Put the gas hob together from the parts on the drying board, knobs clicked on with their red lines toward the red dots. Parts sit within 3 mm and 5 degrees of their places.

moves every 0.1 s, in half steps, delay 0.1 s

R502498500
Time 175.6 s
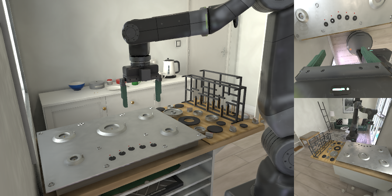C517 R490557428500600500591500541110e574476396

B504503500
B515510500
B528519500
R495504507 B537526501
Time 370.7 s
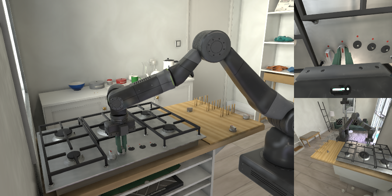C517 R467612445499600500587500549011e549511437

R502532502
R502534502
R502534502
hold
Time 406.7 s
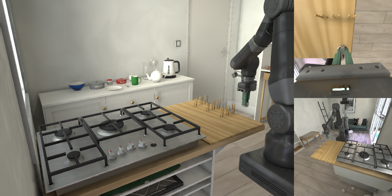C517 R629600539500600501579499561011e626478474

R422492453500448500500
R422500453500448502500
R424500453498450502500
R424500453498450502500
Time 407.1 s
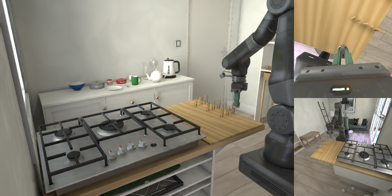C517 R612598528500600501550499586011e623475463

R422502453500448500500
R422500453500448500500
R422500453500448502500
R422500453498450502500
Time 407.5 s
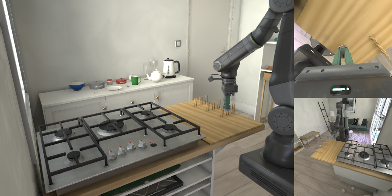C517 R595598518501600500513499599011e622475458

R422500453498450502500
R422502455500448502500
R422502453500448502500
R422500453498450500500
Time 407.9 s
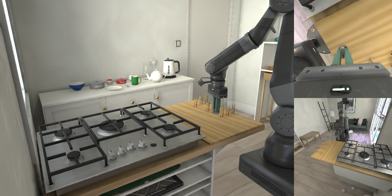C517 R578598508500600501475499597011e619475455

R422500453498450500500
R422502455498448502500
R422500455500448502500
R422500453500448500500
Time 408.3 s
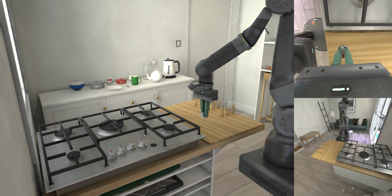C517 R561598497500600500440500580011e613475454

R424500453498450500500
R424502455498450502500
R422500455498448502500
R424500453500448500500
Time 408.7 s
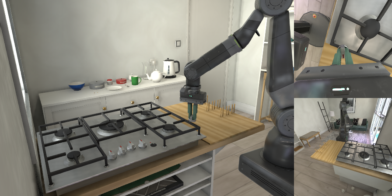C517 R544598487500600500414500550011e605477453

R424500453500450500500
R424500455498450502500
R424500455498450502500
R426498455498450500500
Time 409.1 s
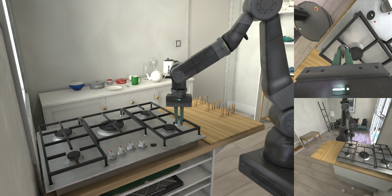C517 R527598476500600500401500513011e595480451

R426498455500450500500
R426498455500450502500
R426502455498450502500
R431516458498452500500
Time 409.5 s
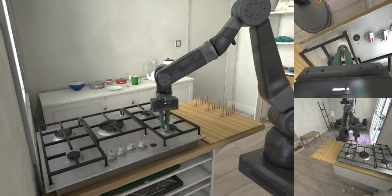C517 R510598466500600500403500475011e584484447

R438534463500458500500
R462544475500474502500
R486544490498490502500
R502526500
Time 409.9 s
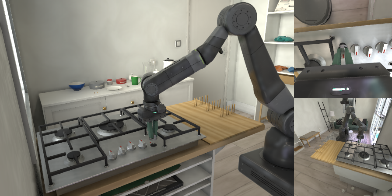C517 R499606459500600500413500451011e572491444

R502508502
hold
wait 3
R504498501
hold
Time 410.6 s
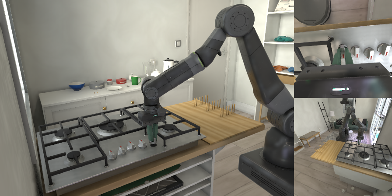C517 R499608459500600499413500451011e570492444

R504498501
hold
hold
R502506500
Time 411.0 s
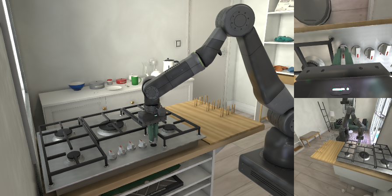C517 R499608459500600499413500451011e570492444

R502514500
R502518500502500500500
R502514500
R502508500
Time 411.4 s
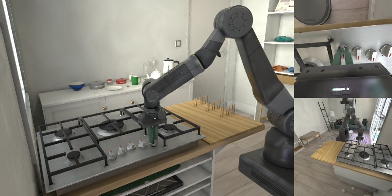C517 R499611459500600500413500451011e569493444

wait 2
R502504500
R502510500
R502516500
R502520500
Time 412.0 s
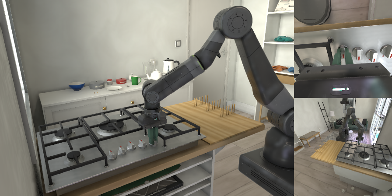C517 R499612459500600501413500451011e568494444

R502524500
R502528500
R502530500
R502532500
hold
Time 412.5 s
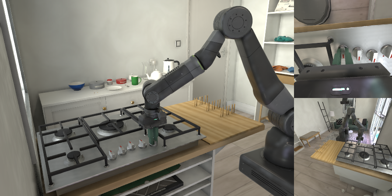C517 R499612459500600500413500451011e568494444

hold
R500508500500500500500
R502514500
R502508498
R502502498
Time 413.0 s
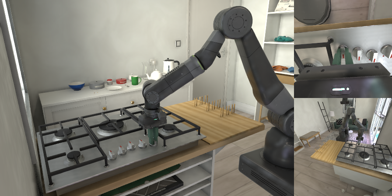C517 R499612459500600500413500451011e568494444

R502500498
hold
hold
R502498500
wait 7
R502498500500500500510
R502498500500500500509
hold
hold
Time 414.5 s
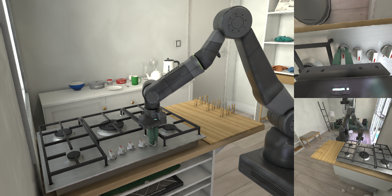C517 R499612459500600500413500451011e568493444

hold
hold
R502494500
R502478500
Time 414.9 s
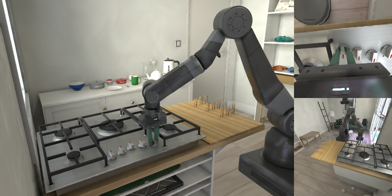C517 R499612459500600500413500451020e568493444

R502456500
R502434500
R502420500500500500540
R502418500500500500540
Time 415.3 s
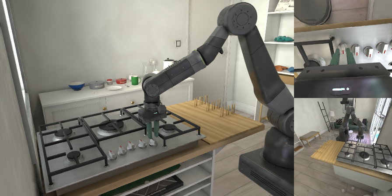C517 R499603459500600500413500451020e573490444

R502424500500500500540
R502442500500500500540
R502460502500500500540
R502480502500500500540
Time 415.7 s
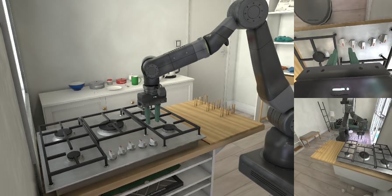C517 R499587459499600500413500451043e580486444

R502492500500500500540
R502500500500500500540
R502500500500500500540
R502500502500500500529
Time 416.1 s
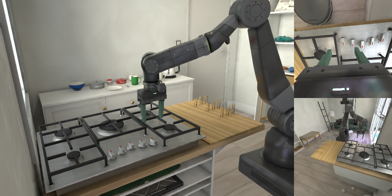C517 R499585459500600500413500451081e581485444

hold
hold
R502498500
hold
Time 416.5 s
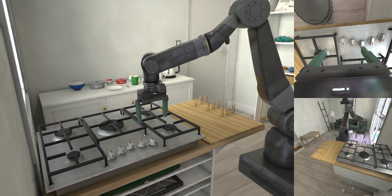C517 R499585459500600500413500451110e581486444

hold
hold
hold
hold
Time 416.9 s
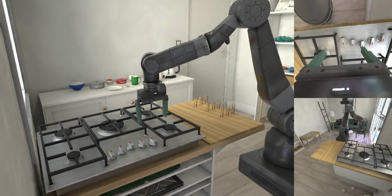C517 R499585459500600500413500451110e581486444

hold
hold
hold
hold
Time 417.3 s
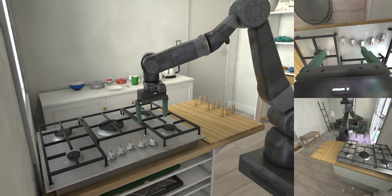C517 R499585459500600500413500451110e581486444

done
